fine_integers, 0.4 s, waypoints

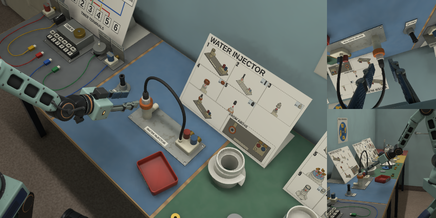R 481 -284 167, 73 -37 -58, 46 89 1, 45. Base. Camera -175 -672 1149, 55 21 -81, 37 -93 0
48110,-28430,16717,5238,21327,-2513,4488,0,0,0

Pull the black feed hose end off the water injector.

51365,-30729,15021,4590,18737,-3003,4488,13,-11,0
